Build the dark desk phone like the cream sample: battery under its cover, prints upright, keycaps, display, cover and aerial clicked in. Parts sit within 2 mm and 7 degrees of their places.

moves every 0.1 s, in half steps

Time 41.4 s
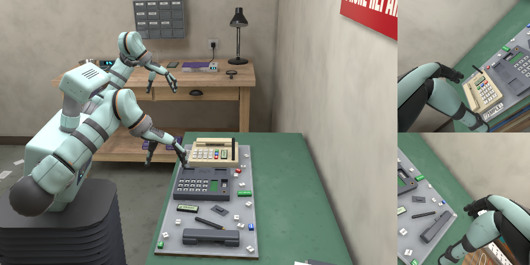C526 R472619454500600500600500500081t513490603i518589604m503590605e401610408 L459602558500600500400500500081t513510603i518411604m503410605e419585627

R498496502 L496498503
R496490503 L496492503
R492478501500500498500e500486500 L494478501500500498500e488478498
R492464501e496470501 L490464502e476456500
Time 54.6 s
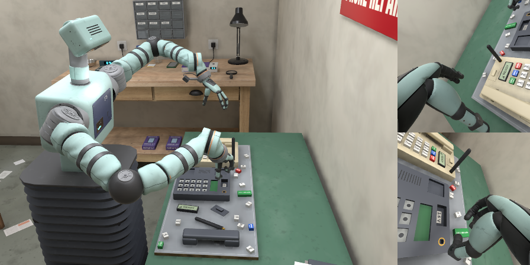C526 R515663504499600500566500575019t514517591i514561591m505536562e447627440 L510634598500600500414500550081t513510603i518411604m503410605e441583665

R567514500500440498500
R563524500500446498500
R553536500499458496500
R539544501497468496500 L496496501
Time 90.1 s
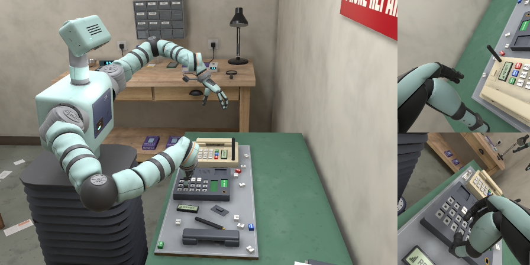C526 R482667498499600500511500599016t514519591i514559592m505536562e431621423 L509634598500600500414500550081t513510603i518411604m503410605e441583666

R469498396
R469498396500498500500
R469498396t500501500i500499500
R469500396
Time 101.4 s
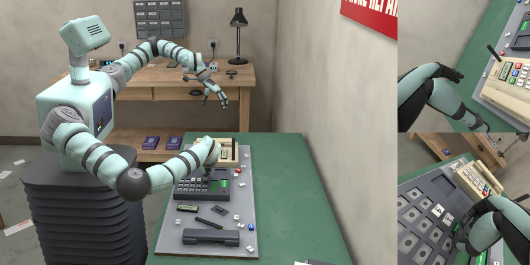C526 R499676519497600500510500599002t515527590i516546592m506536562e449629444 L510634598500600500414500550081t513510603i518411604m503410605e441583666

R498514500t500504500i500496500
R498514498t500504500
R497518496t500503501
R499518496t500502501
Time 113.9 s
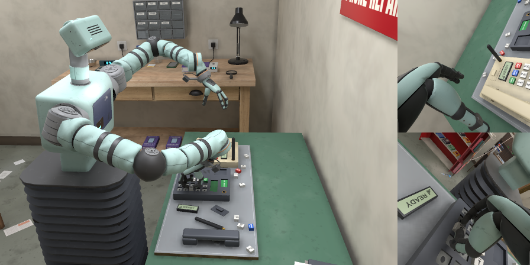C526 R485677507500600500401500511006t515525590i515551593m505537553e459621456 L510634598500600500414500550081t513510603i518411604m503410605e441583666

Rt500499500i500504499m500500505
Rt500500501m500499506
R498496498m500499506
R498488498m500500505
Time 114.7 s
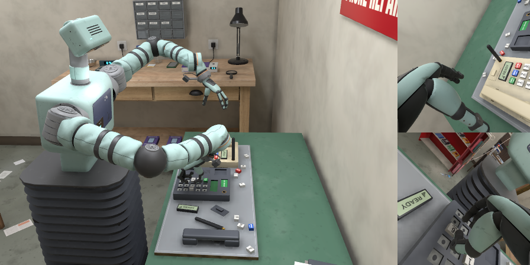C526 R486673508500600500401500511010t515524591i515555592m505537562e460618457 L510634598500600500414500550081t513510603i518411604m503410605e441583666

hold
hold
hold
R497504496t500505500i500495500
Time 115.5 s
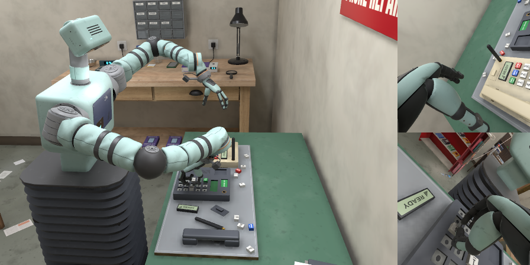C526 R485675507500600500401500511002t515529591i515549592m505536562e460619456 L510634598500600500414500550081t513510603i518411604m503410605e441583666

R498510498t500501500i501495500
R498512498t500503500i501495500
R498514498t500504500i500495500
R498516498t500504500i500497500
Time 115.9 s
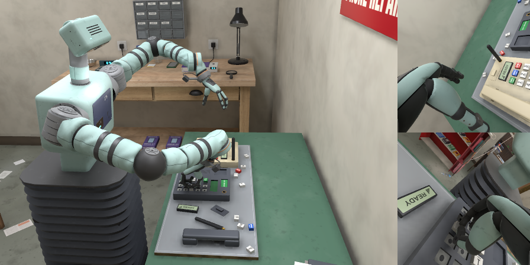C526 R485677507500600500401500511000t515531590i516543591m505536562e459621457 L509634598500600500414500550081t513510603i518411604m503410605e441583666

R498520498t500503501
hold
R499516496
R499502496
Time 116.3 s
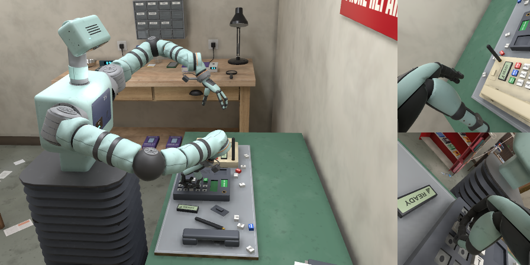C526 R485677507500600500401501511000t515533590i516542590m505536562e459622457 L509634598500600500414500550081t513510603i518411604m503410605e441583665

R500486498t500503501
R499472504t500504501
R498462509t500503498i500497498
R495472505t502509494i502491494m500500498
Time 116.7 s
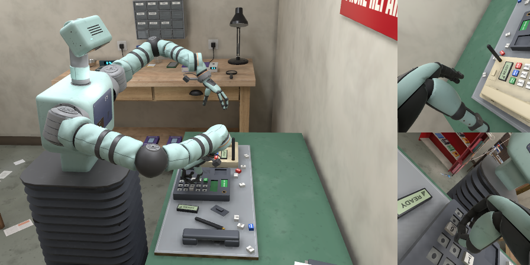C526 R486672509500600500401500511000t514534591i516543592m505536562e460618457 L510634598500600500414500550081t513510603i518411604m503410605e441583666

Rt502514490i503486490m500500497
Rt503515490i504486490
Ri503486490m500500497
Rm500500497
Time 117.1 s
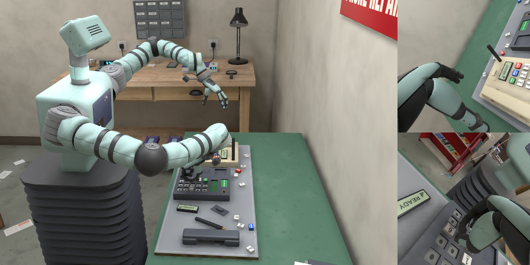C526 R486672509500600500401500511000t514535590i516542591m505537559e460618457 L510634598500600500414500550081t513510603i518411604m503410605e441583666

Rt502511493i502490493
R503490495500504500500t502508494i502493494m500500499
R512478488500510500500t500498498i500503498m500500502
R524476473500522500500t499488500i498514501m500500502
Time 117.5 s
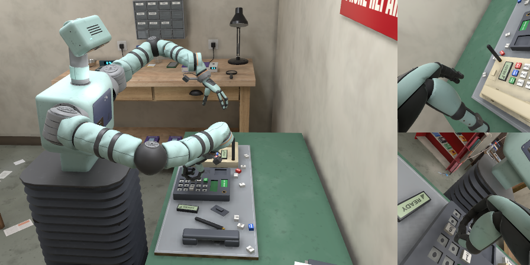C526 R488669507500600500401500517000t515534589i516543590m505536558e460616456 L509634598500600500414500550081t513510603i518411604m503410605e441583666

R537482461500536500500t499484502i498518501
R544488453502548500500m500500502
R548492450500556500500t500493500m500500504
R548494450500560500500m500500503
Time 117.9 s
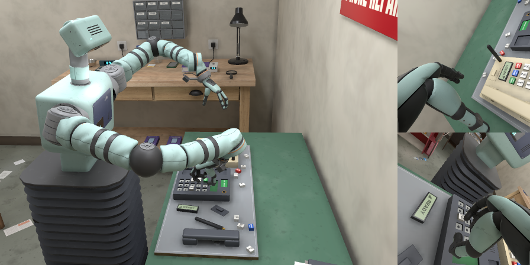C526 R498667497499600500415499553016t514519591i514560591m505536561e458615452 L510634598500600500414500550081t513510603i518411604m503410605e441583666

R546494453500562498500i499500500
R543496455500564498500i500499500
R543498455500564498500
R545500455500564498500t500501500i500499500
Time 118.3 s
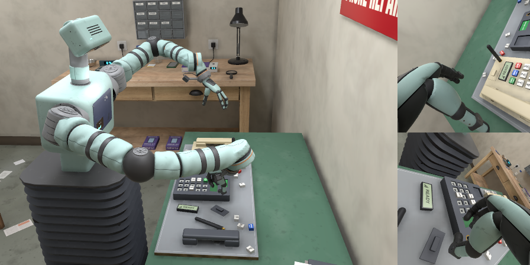C526 R509667487500600500450500587016t514519590i514559591m505536562e455615446 L509634598500600500414500550081t513510603i518411604m503410605e441583666

R545502455500562498500e487514486
R545506455500560498500e490514490
R545512455500560500500
R543520457500554500500
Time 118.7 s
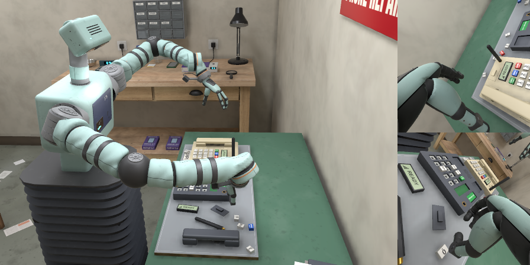C526 R519669477499600500494500600015t514520590i514559591m505536562e452617443 L509634598500600500414500550081t513510603i518411604m503410605e441583666

R538528462500542498500
R527534473500528498500
R514536485500516498500
R503528495500508498500
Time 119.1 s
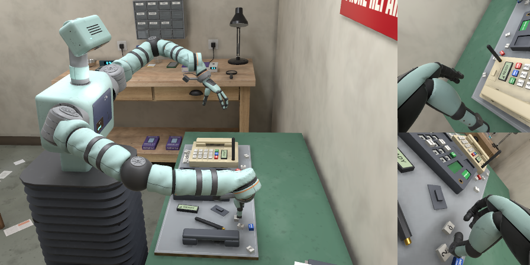C526 R525677471499600500513500599015t514520590i514559591m505536562e453621445 L510634598500600500414500550081t513510603i518411604m503410605e441583666

R498512498
hold
hold
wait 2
R498496502
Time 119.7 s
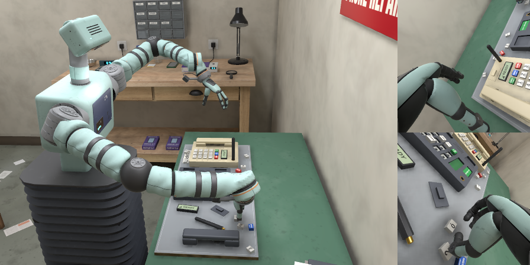C526 R525678471500600500514500599015t514520590i514559591m505536562e453622445 L510634598500600500414500550081t513510603i518411604m503410605e441583666

R496496503
hold
hold
hold
R492504503
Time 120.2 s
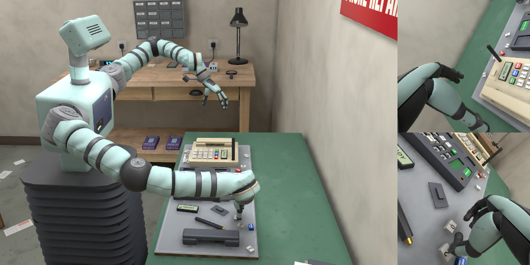C526 R525678471500600500514500599015t514520590i514559591m505536562e453622445 L510634598500600500414500550081t513510603i518411604m503410605e441583666

R487510506
R487512506500502500500
R491512504
R492512503
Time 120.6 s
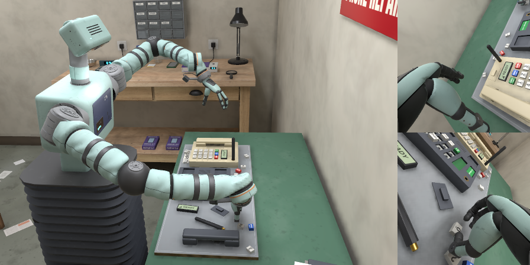C526 R523681473500600500515500599015t514520590i514559591m505536562e451624443 L510634598500600500414500550081t513510603i518411604m503410605e441583666

R496510503
R498504500
hold
hold
Rt500502500i500497500
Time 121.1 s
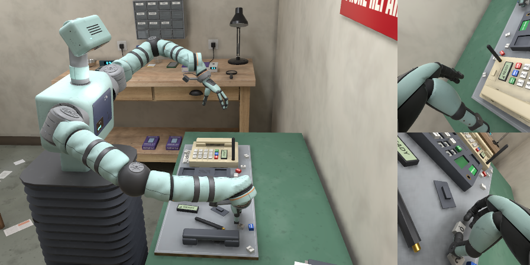C526 R523683473500600500515500599015t514520590i514559591m505536562e451625444 L510634598500600500414500550081t513510603i518411604m503410605e441583666

Rt501504500i501495500
hold
Rt501503500i501495500
Rt500502500i500495500
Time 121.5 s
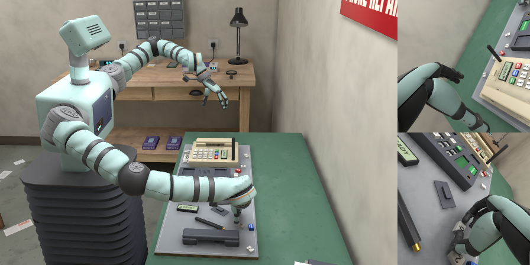C526 R523683473500600500515500599008t515524590i515553592m505536562e451625444 L510634598500600500414500550081t513510603i518411604m503410605e441583666

Rt500502500i500495500
Rt500499500i500499500
Rt500501499i501498498
Rt500504498i501496497m500500498
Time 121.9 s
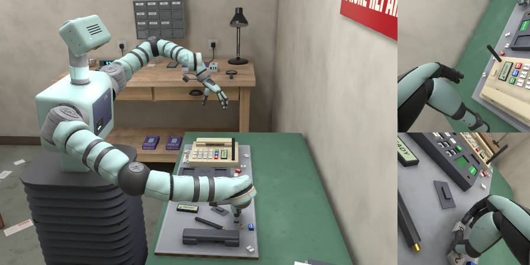C526 R523683473500600500515500599008t515523590i515552591m505536562e451625444 L510634598500600500414500550081t513510603i518411604m503410605e441583666

Rt500505497i501495497m500500497
Rt500505498
R496494501t500506498i501493498m500500497
R496490501m500500497
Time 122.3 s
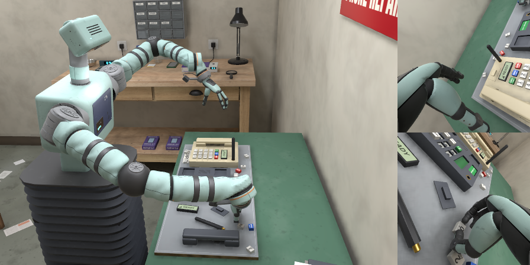C526 R523683473500600500515500599008t515524591i515552591m505537559e451624444 L510634598500600500414500550081t513510603i518411604m503410605e441583666

R498484498
R498480498i501493497m500500497
R496486501
hold
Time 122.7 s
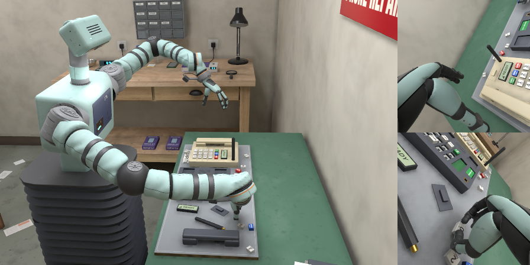C526 R522680473500600500515500599008t514524591i515552592m505537555e451623443 L510634598500600500414500550081t513510603i518411604m503410605e441583666

R498496500m500500498
hold
R496494501
R491478506
R484460511t501506497m500501499
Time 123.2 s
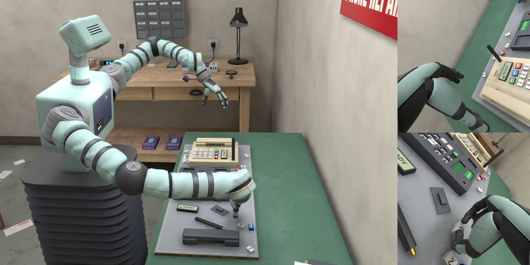C526 R522679473500600500515500599008t514524591i515552592m505537554e450622442 L510634598500600500414500550081t513510603i518411604m503410605e441583666

R466454527e482472467
R447458544500498500500
R431470557
R423482565
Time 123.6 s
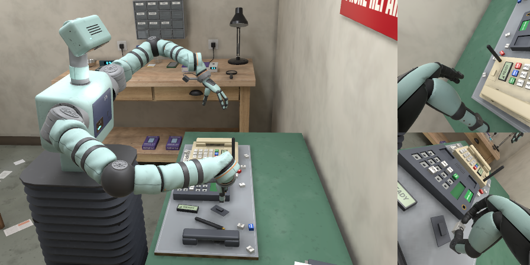C526 R510670484501600499514501599008t515524591i515552592m505538553e444617433 L509634598500600500414500550081t513510603i518411604m503410605e441583666

R419490570502496502500
R417494570
R419496570
R419500570500496500500
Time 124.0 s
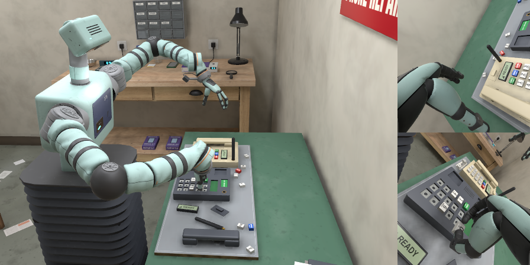C526 R493669500501600499512500599008t515524591i515552592m505538553e439615428 L510634598500600500414500550081t513510603i518411604m503410605e441583666

R421502568e502494500
R426502562502498502500
R437504554502498502500
R451508544
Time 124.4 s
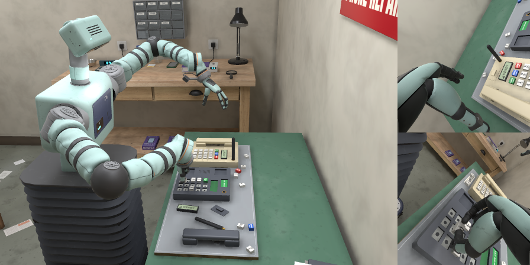C526 R478671513501600500510500599008t515524591i515552592m505538553e439615428 L510634598500600500414500550081t513510603i518411604m503410605e441583666

R470516526
R486522511
R494514501
hold
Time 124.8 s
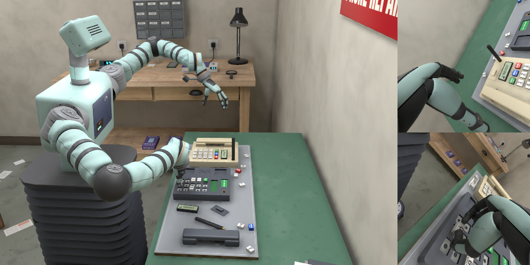C526 R476674515500600500510500599008t515524591i515552592m505538553e440618429 L510634598500600500414500550081t513510603i518411604m503410605e441583666

hold
hold
R498502498500496500500
R500508498500494500500
R500508500
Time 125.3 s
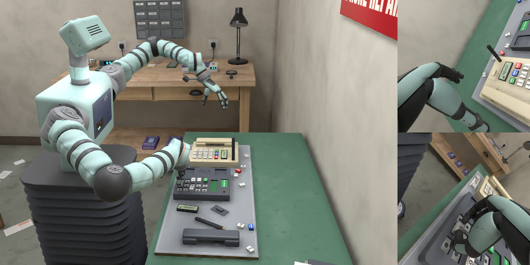C526 R476675515500600500508500600008t515524591i515552592m505538553e440618430 L509634598500600500414500550081t513510603i518411604m503410605e441583666

R498506500
hold
hold
hold
Rt500503498i501496498
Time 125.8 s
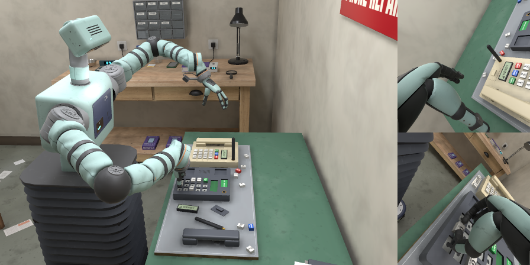C526 R476677515500600500508500600008t515524591i515552592m505538553e440619430 L510634598500600500414500550081t513510603i518411604m503410605e441583666

Rt500499500i500499500
Ri500501500
Rt500498500i500502500
Rt500497500i500503500
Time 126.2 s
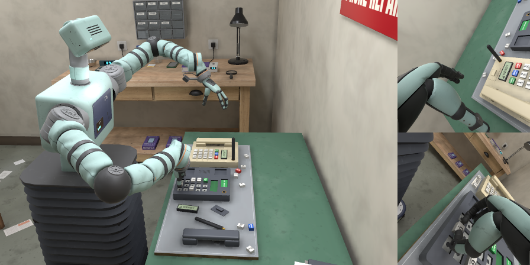C526 R476677515500600500508500600010t515523591i515552592m505538553e440619430 L510634598500600500414500550081t513510603i518411604m503410605e441583666

Rt499497500i499505500m500499504
Rt499499500m500499506
Ri499503499m500499507
R498492498m500500505
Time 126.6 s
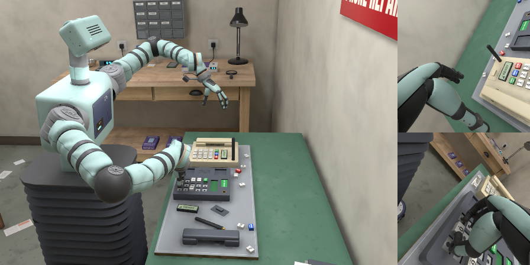C526 R476677515500600500508500600013t515521591i514557592m505536558e440619430 L510634598500600500414500550081t513510603i518411604m503410605e441583666

R498484498m500500504
R500476500
R508474501
R510480500
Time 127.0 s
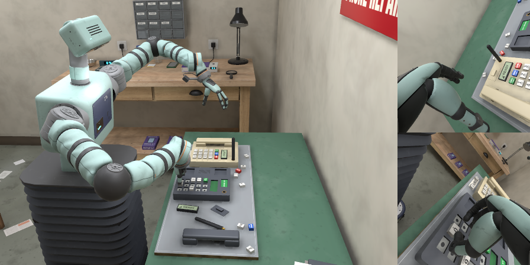C526 R477673515500600500508500600013t514521591i514558591m505536562e441617430 L509634598500600500414500550081t513510603i518411604m503410605e441583666

hold
R500496500
hold
hold
R496502499t500505500i500495500
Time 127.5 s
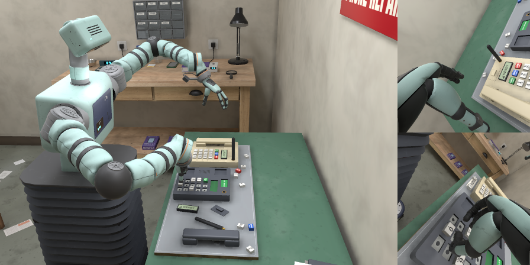C526 R478672515500600500508500600013t514521591i514558591m505536562e441616430 L510634598500600500414500550081t513510603i518411604m503410605e441583666

R494506499
R494508499
R494508499i500495500
R494506501t500501500i500495500
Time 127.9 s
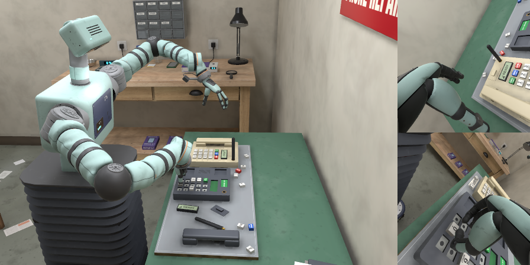C526 R477674515500600500508500600006t514526591i515553592m505536562e440617430 L510634598500600500414500550081t513510603i518411604m503410605e441583666

R494506501t500501500
R494508499t500502500i501495500
R496508499t500503500i500495500
R498510498t500504500i500495500
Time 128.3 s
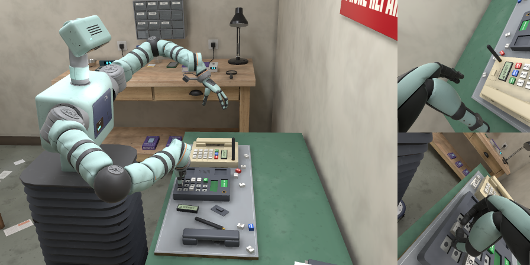C526 R476676515500600500508500600002t514528591i515547592m505536562e440619430 L510634598500600500414500550081t513510603i518411604m503410605e441583666

R498514500t500504500i500495500
R498516498t500504500i500497500
R498520498t500503500
Rt500503501
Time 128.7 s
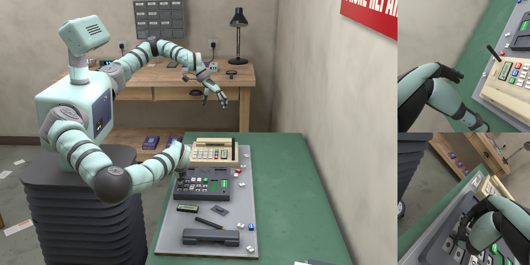C526 R476677515501600500508500600000t514532590i516542590m505536562e440620430 L509634598500600500414500550081t513510603i518411604m503410605e441583665

R499516496i500500501
R499502496
R499486496
R504472497t500504501
